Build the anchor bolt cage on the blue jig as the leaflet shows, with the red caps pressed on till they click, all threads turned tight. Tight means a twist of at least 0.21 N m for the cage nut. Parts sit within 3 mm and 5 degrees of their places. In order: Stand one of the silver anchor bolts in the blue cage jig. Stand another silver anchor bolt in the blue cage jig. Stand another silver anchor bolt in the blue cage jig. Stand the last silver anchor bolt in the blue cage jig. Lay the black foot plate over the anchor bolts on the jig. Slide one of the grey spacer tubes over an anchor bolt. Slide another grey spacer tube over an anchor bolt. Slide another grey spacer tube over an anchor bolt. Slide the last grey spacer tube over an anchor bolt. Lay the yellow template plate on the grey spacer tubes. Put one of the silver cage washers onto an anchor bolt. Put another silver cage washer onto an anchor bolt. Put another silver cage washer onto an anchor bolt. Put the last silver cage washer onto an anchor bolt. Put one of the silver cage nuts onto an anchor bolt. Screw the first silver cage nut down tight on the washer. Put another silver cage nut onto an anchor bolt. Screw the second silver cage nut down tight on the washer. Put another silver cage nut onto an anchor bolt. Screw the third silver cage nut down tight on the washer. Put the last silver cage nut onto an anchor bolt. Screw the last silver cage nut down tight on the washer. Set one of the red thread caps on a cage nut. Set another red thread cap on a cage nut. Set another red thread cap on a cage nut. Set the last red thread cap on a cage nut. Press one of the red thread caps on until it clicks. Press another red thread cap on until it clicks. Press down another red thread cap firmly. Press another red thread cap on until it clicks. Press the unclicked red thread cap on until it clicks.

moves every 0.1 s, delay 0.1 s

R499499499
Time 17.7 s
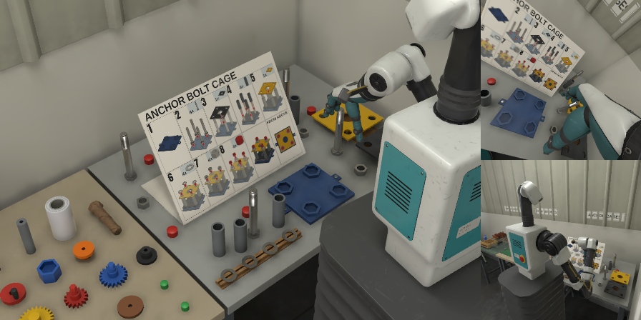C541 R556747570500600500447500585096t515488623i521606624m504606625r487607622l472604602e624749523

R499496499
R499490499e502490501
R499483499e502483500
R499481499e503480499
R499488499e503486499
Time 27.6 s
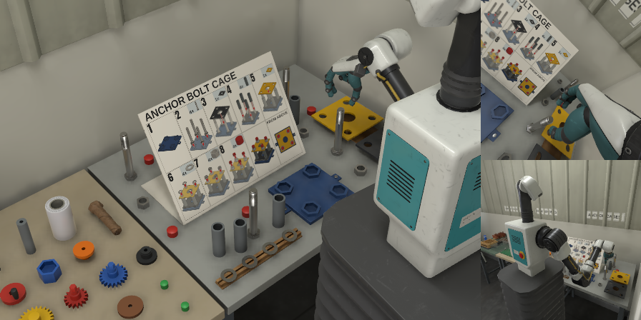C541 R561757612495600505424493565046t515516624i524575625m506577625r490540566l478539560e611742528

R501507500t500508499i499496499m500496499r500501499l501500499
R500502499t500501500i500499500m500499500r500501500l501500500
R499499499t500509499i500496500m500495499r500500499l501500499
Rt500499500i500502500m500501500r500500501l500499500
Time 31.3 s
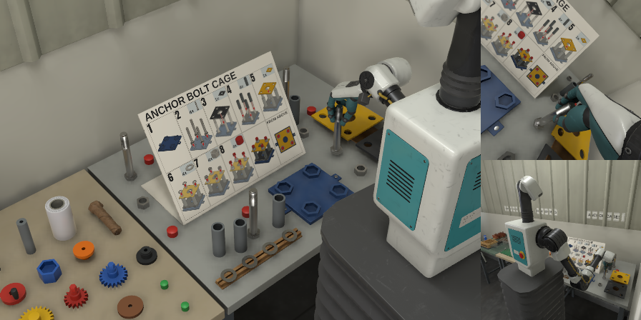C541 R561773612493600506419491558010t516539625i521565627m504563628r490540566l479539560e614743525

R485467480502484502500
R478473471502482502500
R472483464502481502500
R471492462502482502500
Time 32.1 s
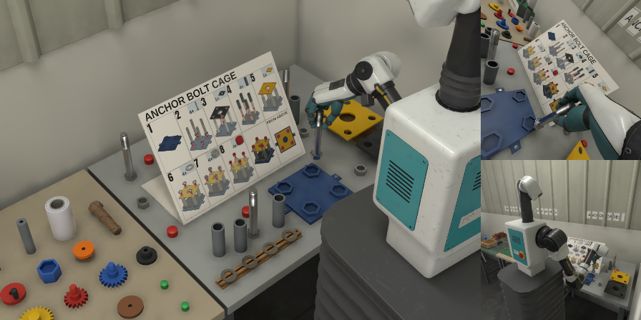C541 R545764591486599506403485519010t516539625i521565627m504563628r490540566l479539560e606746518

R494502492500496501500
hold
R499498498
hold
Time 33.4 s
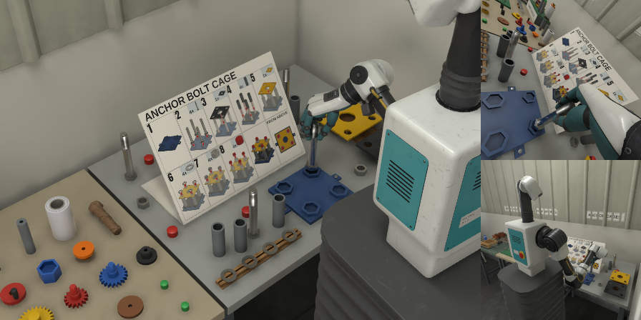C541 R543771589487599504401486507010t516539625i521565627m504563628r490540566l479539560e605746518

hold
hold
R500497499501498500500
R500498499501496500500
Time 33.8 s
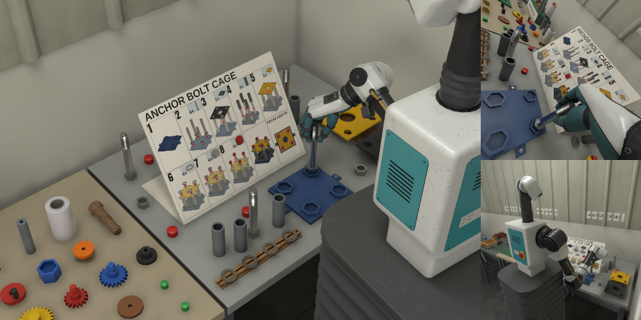C541 R543771589487599504401486507010t516539625i521565627m504563628r490540566l479539560e605746518

R500501499
R500504499500498500500
R500506498
R500506499
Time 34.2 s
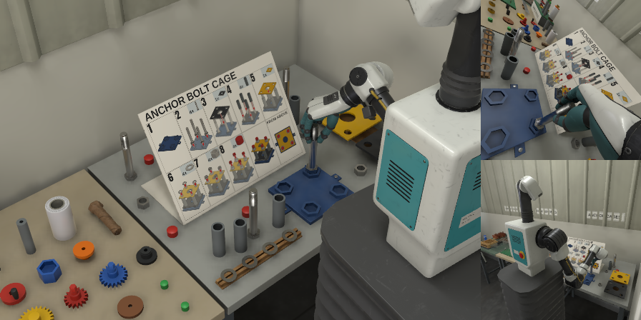C541 R543773589486599504401486503010t516539625i521565627m504563628r490540566l479539560e606746518

R499503498500498500500
R499500499501496499500
R500498499501496499500
hold
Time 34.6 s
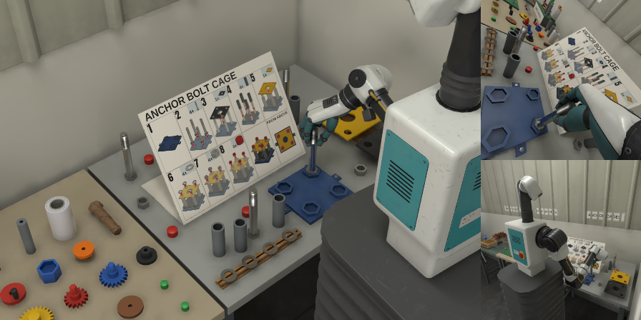C541 R543774589487599504401487501010t516539625i521565627m504563628r490540566l479539560e605745519

hold
hold
R500500498t497502499i499494498m501492497
Rt501500500i500499500m500499500
R500499498t500499500i500502500m500502500
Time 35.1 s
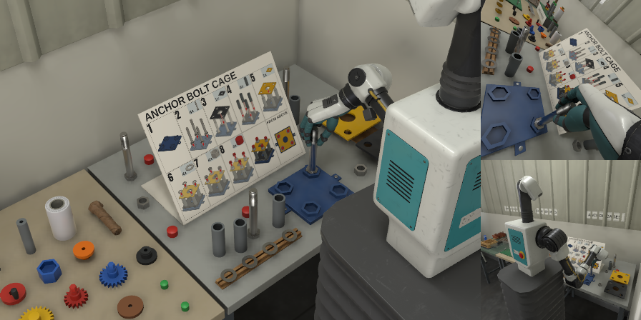C541 R543774589487599505401487499012t516536626i521565627m504563628r490540566l479539560e605745519

Rt500498499i500505500m499505500
Rt499489499i500509499m500509499
R499497499t499481499i501515499m501516497
R499490499t499485500i502507499m502509498
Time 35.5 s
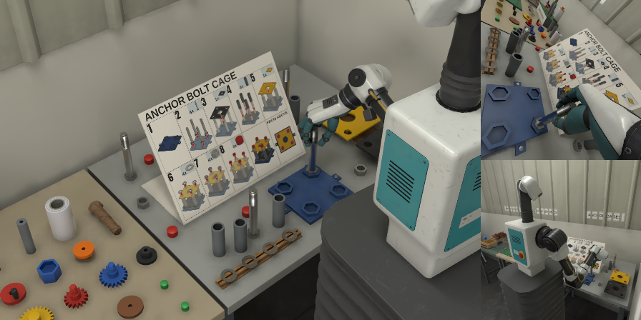C541 R543775589487599505401487499027t516530625i521572626m504571627r490540566l479539560e605745519

R499481499t500493499i502500499m502502498
R500473499t500499500m501497500
R501468499i501497500
R506464503500503500500
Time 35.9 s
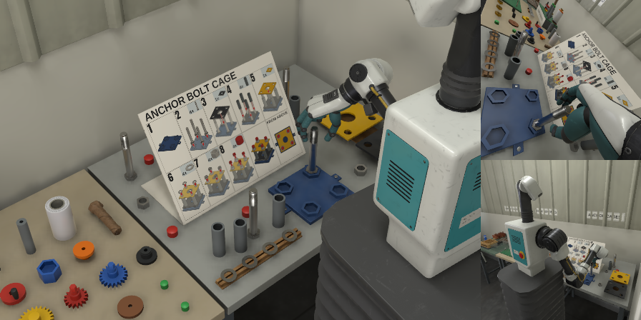C541 R543768589487599505401487499042t515519624i523576625m506576626r490540566l479539560e605744521

R513463508499507500500m500499500
R526472517499513500500
R538483524499517499500
R545492528499519499500
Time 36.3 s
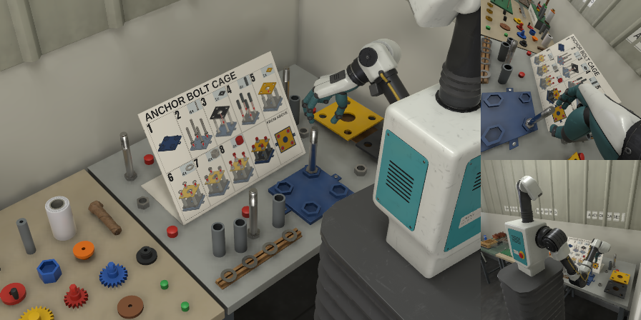C541 R550756594488599505401487511040t515519625i524574626m506575626r490540566l479539560e614742527

R546495529500519499500
R545495529500519500500
R543495528500518500500
R539495525499517500500
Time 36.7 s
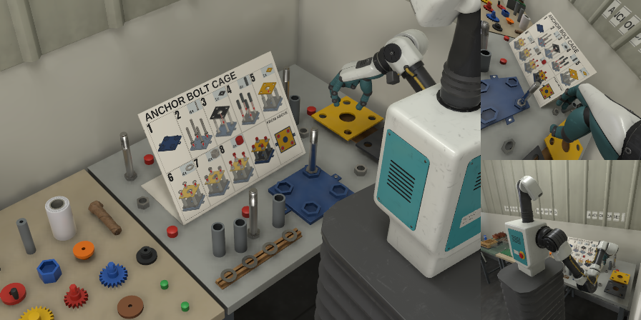C541 R568754606490599507407488535040t515519625i524574626m506575626r490540566l479539560e633737531

R533496521500514499500
R525497516500511499500
R517497511500508500500
R509497506
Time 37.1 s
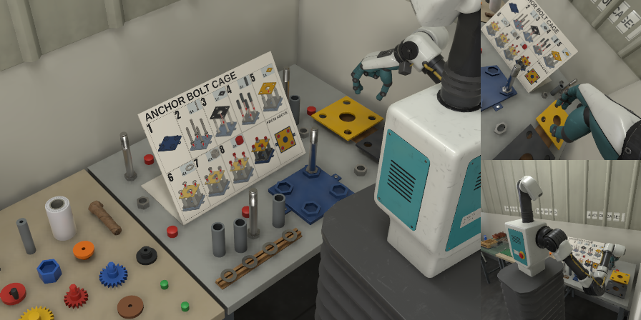C541 R581753614492599508415489551040t515519625i524574626m506575626r490540566l479539560e642733533

hold
hold
hold
hold
hold
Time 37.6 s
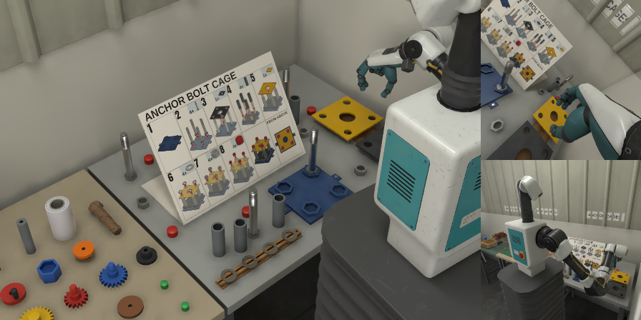C541 R582753615492599508416488553040t515519625i524574626m506575626r490540566l479539560e643732533

B500497507
B499492518
B498486531
B498481543
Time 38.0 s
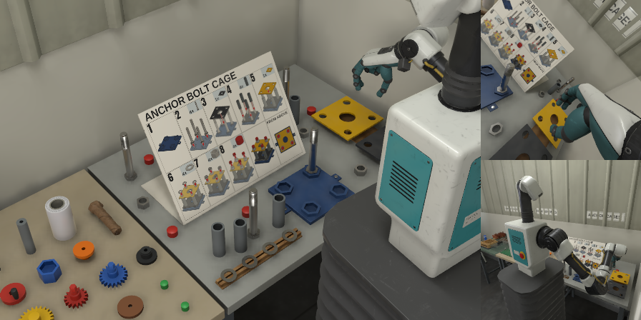C541 R578753616491599508414489550040t515519625i524574626m506575626r490540566l479539560e643732535

B498477554
B497472563
B497469570
B498467575
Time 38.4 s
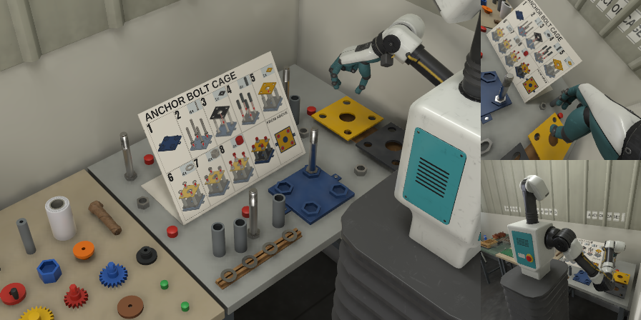C541 R563753619490599506407489536040t515519625i524574626m506575626r490540566l479539560e640732549

B498466579
B498467578
B498467576
B498469572
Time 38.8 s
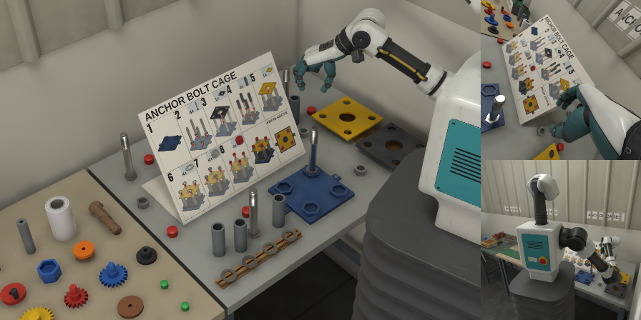C541 R537753619489599504401488511040t515519625i524574626m506575626r490540566l479539560e628732572

B497472565
B497476556
B498480545
B499485535
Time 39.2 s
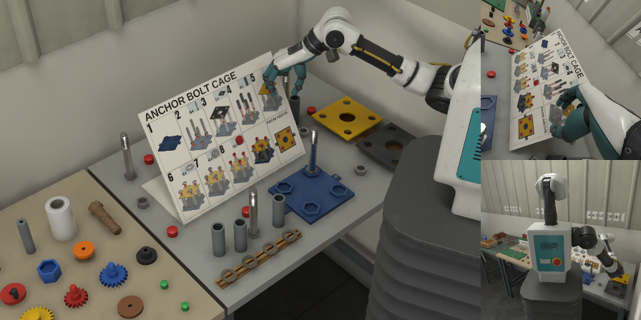C541 R522753615488599502401489495040t515519625i524574626m506575626r490540566l479539560e620732582

B499490523
hold
hold
hold
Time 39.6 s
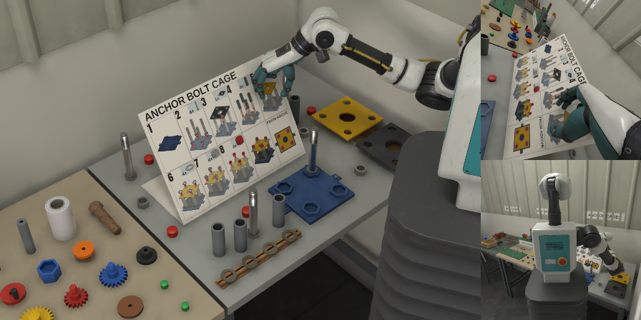C541 R516753614488599501401489490040t515519625i524574626m506575626r490540566l479539560e615733586

hold
hold
hold
hold
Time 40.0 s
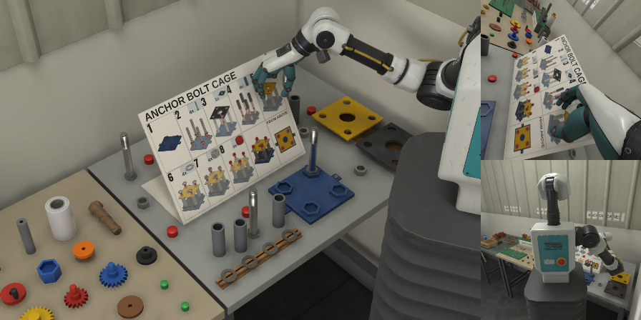C541 R516753613488599501401488490040t515519625i524574626m506575626r490540566l479539560e615732587

R500498498
hold
hold
hold
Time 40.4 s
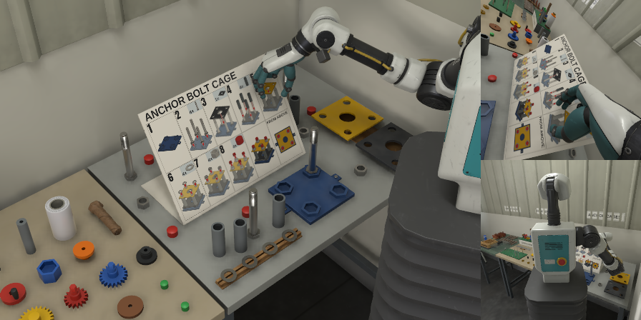C541 R516753613488599501401489490040t515519625i524574626m506575626r490540566l479539560e615732587

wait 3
R499498499
hold
hold
R500499499
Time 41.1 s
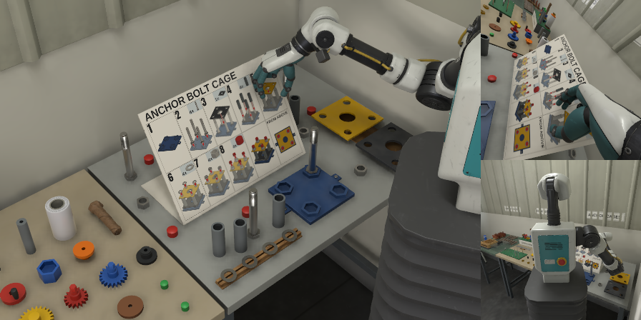C541 R516753613488599501401489490040t515519625i524574626m506575626r490540566l479539560e615732586

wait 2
R501490503500502500500
R502480508500504500500
R504468514500506500500
R505461518500507500500
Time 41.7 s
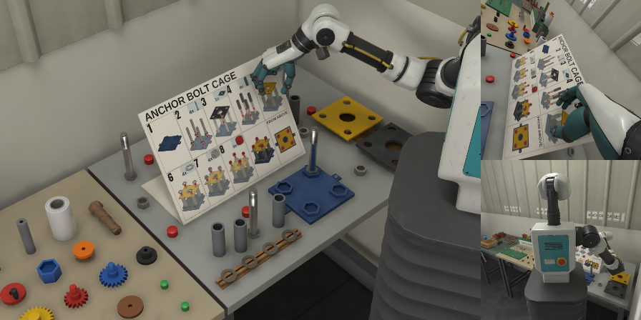C541 R517749615488599501401489493040t515519625i524574626m506575626r490540566l479539560e615729590

R506454523500509500500
R507450526500510499500
R508450531500511499500
R509455536499511499500
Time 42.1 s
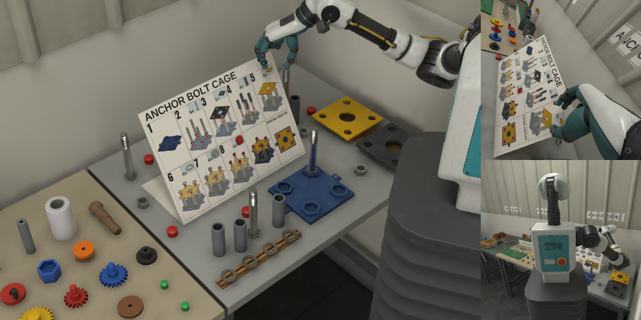C541 R519734624489599502401489503040t515519625i524574626m506575626r490540566l479539560e616722597

R510470543499510500500
R511488547500510500500
R511511546500510500500
R510530540500511499500
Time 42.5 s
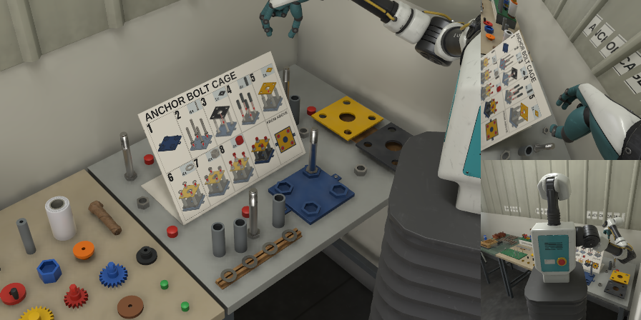C541 R523723642490599503402490519040t515519625i524574626m506575626r490540566l479539560e616711605

R509544532500511499500
R507550526500511500500
R506552522500511500500
R506551521500510500500
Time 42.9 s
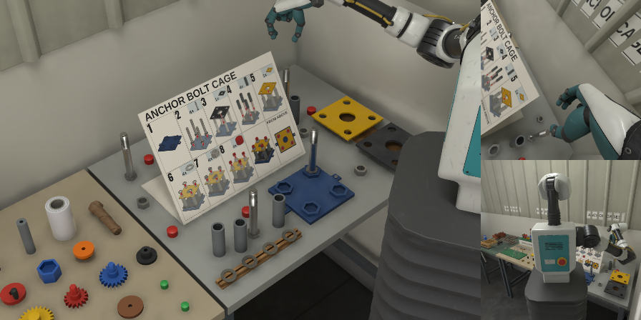C541 R526737654491600503405491531040t515519625i524574626m506575626r490540566l479539560e617714603

R505547518500509499500
R504540515501508500500
R502529511501506500500
R502519507501504500500
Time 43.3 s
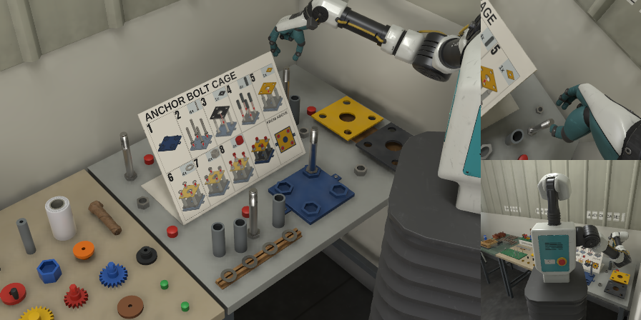C541 R528757662492600504411491544040t515519625i524574626m506575626r490540566l479539560e613721597

R501509503500503500500
hold
R501499499
hold
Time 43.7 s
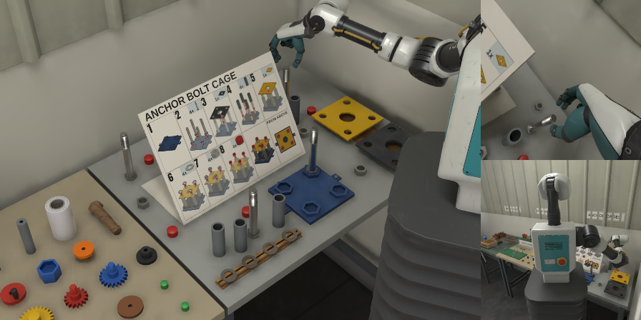C541 R528762664492600504412491547040t515519625i524574626m506575626r490540566l479539560e612722597

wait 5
R502504496
R503512495501499500500
R502520495
R501524497
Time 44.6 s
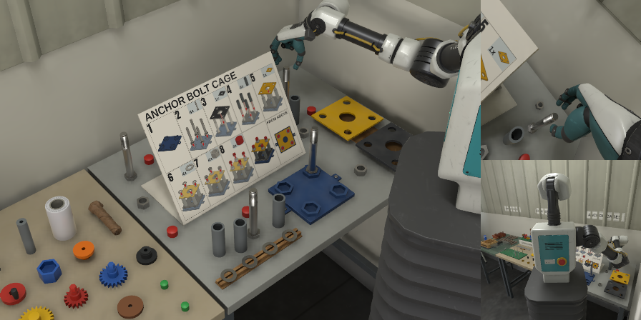C541 R529764664492600504412491546040t515519625i524574626m506575626r490540566l479539560e613723596

R500525498
R500523499
R500517499
R501511499
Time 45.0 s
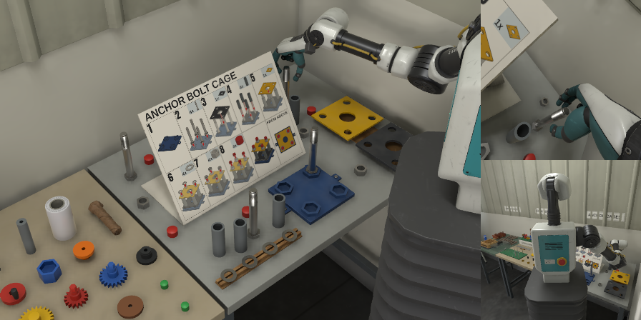C541 R529775663492600504412491546040t515519625i524574626m506575626r490540566l479539560e610726593

R501505498
hold
hold
R500498499
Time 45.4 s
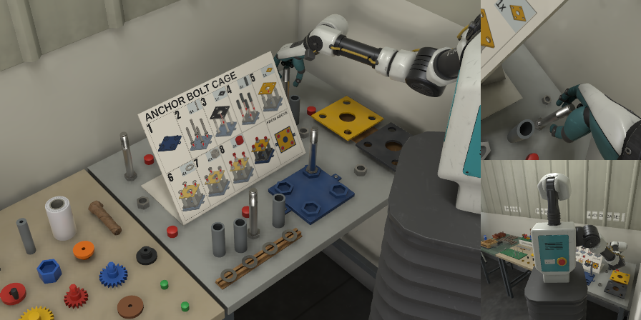C541 R529777663492600504412491546040t515519625i524574626m506575626r490540566l479539560e609726592

hold
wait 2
Rt502516500i498492501m498490501
Rt502522499m498491501
Ri498490500m499490500
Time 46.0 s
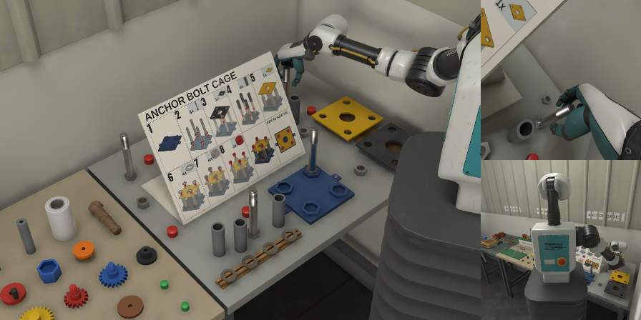C541 R529777663492600504412491546028t516527625i523570626m505569627r490540566l479539560e609726592

Rt501510499i499491499m500490499
Rt500509498i499489498m500488498
Rt500515496i499486497m500487497
Rt500521493m500486495
